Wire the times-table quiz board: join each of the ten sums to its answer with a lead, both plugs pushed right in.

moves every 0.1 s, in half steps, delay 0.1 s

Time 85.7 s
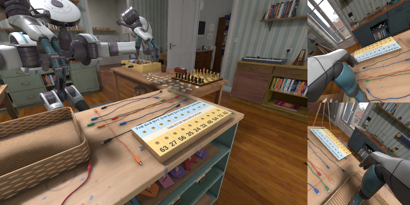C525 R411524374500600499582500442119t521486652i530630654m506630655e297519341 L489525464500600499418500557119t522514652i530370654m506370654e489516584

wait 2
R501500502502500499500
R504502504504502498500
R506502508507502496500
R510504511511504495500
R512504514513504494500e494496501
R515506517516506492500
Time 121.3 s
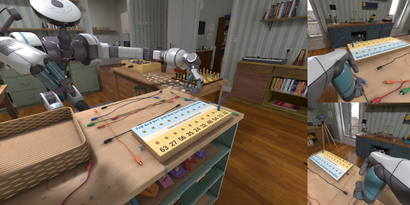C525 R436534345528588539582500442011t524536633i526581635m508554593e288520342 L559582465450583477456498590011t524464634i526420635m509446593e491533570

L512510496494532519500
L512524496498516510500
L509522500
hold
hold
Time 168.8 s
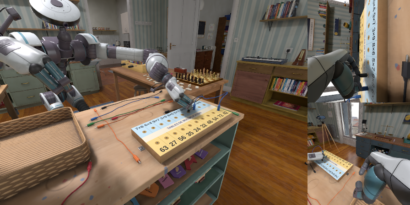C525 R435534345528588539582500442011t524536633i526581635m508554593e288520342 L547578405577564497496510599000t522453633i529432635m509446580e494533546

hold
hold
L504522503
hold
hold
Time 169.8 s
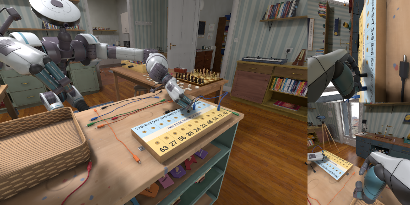C525 R435534345528588539582500442011t524536633i526581635m508554593e288521342 L547579405577564497496509600000t523454633i529432634m509446582e494532546

L500500500t502512502i497486501m500499509
L498498501t501511502m500500507
L489482501t500504499i499496500
L480464501t500500499
L478438500t500498499i500501500
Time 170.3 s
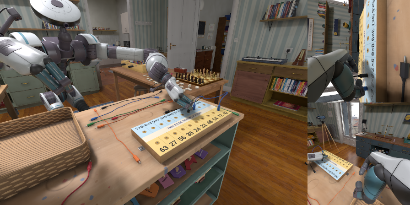C525 R436534345528588539582500442011t524536633i526581635m508554593e288521342 L546576406577564497496509600012t524465634i526419635m509446593e494531546

L482420500501502502500e504452507
L489414501502516513500e504434516
L495420503503530525500e503440523
L492438511506538535500e500476527
L482456513510542538500e499514516
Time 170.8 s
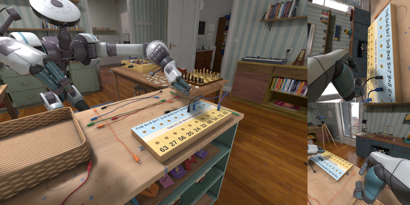C525 R435534345528588539582500442011t524536633i526581635m508554593e288521342 L542557406567574487511507599011t524464633i526419635m509446593e495520550

L472488516512546539500e498542501
L464520518516550541500e498542487
L462544519519550542500
L464550518522550540500
L475540512517536530500
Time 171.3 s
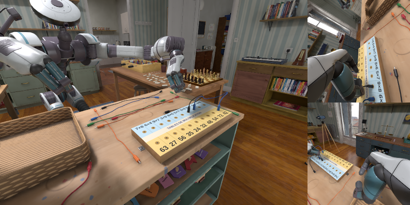C525 R436534345528588539582500442011t524536633i526581635m508554593e288520342 L532562410532592479549503587011t524464633i526419635m509446593e494528547

L487522504510518515500
hold
hold
hold
hold
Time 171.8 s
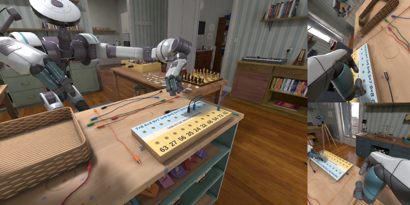C525 R436534345528588539582500442011t524536633i526581635m508554593e288520342 L530565411524595481555503583011t524464633i526419635m509446593e494529543

hold
L502502499
L500502500
hold
hold
L489524505512520512500t500501500
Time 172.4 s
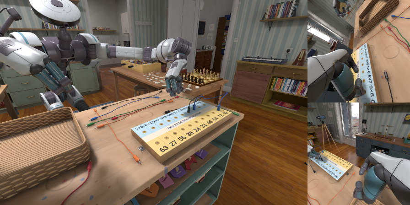C525 R436534345528588539582500442011t524536633i526581635m508554593e288520342 L530565411524595481555503583011t524464633i526419635m509446593e494529543

L478546511523538524500t500497500i501504500
L471562510533548531500i501505500
L474566511533546526500t500496500
L477568507524532517500t500497500i500505500e487510424
L484568508t500497500e494518470
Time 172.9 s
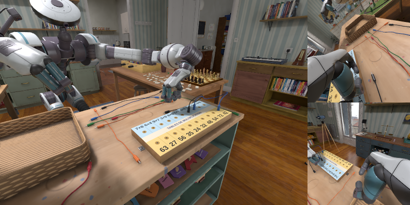C525 R436535345528588539582500442011t524536633i526581635m508554593e288520342 L523579414501600498579501561005t524461633i527425635m509446593e492533523

L492558506505504502500
L497546504t500497500
L500538500500500500500t500500499i500502499
L500536500t500498498i501504498m500500497
L497532504t500498500i500500501m500499500
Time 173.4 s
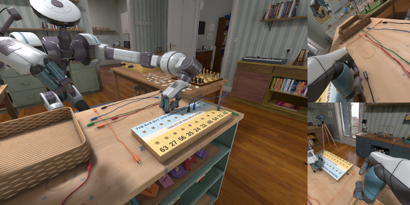C525 R436535345528588539582500442011t524536633i526581635m508554593e288520342 L522591415500600500580500560000t524458633i527429635m509446593e491538523

L493526508t500498500i500501500
L487518518t500500501i500498501
L481508525t500500501i500499500
L479500530e507502546
L478498529e506498544
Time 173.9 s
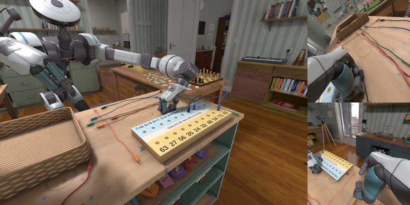C525 R436535345528588539582500442011t524536633i526581635m508554593e288520342 L519595419501600499580500560000t524457634i527428635m509445593e491541530

L482494527
L486488521
L490476512
L496468504
L500464500
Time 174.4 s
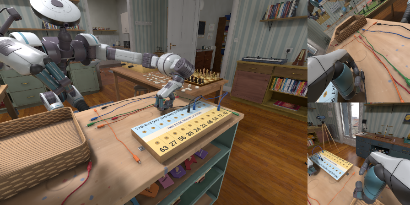C525 R436534345528588539582500442011t524536633i526581635m508554593e288520342 L515591424501600499580500560000t524456634i527428635m509445593e493539536

L502464499
L500464500
L500466500e504480498
L500478500
hold
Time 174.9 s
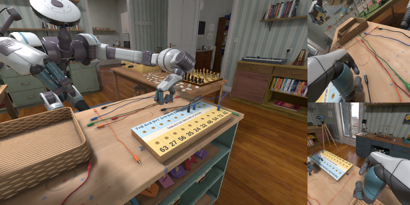C525 R436534345528588539582500442011t524536633i526581635m508554593e288521342 L516582424500600499580500560000t524456634i527428635m509445593e493535536

hold
hold
hold
L502500504508476507500t499503499i499496500
L505500506516454514500t500506499i499493500
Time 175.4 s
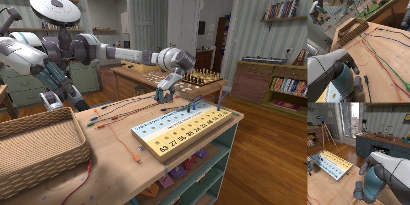C525 R436535345528588539582500442011t524536633i526581635m508554593e288521342 L516582424499600501577500564000t524457634i527427635m509445593e493535536

L507502510518440518500t500507500i499492500e503496532
L506502508515440522500e501498538
L507500510513438522500e502498544
L507500510512438523500e501502547
L508500512509440522500e498506555
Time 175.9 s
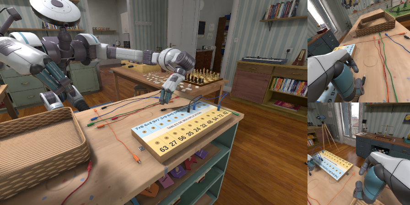C525 R436535345528588539582500442011t524536633i526581635m508554593e288521342 L516582426477597509534499594011t524463634i526419635m509445593e494535545

L505502511505440524500e496506560
L506502513502440526500e496504564
L504502513500438527500
L504502512497440526500
L504502512495440525500
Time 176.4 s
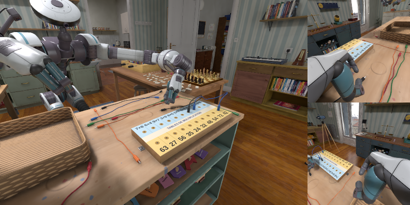C525 R436535345528588539582500442011t524536633i526581635m508554593e288521342 L517582428455589494483499599011t524464634i526419635m509445593e493536560

L504502512492440524500
L503502514489440523500e484498580
L503504519488444521500e483494578
L506506521488452517500e483494569
L505520520492470511500e486504545
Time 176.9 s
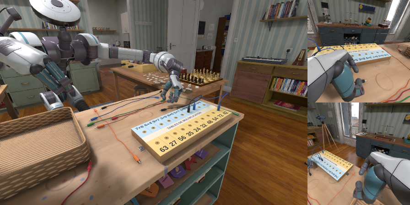C525 R436535345528588539582500442011t524536633i526581635m508554593e288521342 L518583431450578463439498579011t524464634i526419635m509445593e489536579

L504528513e491510522
L504526507e496508506
hold
hold
hold
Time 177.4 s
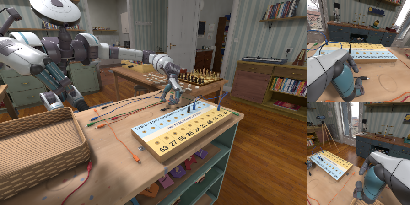C525 R436535345528588539582500442011t524536633i526581635m508554593e288520342 L519587433450576459435499576011t524464634i526419635m509445593e488537582

hold
hold
L496514482500516500500
L488526468501532502500
L484536463501534502500
L488534472500524500500
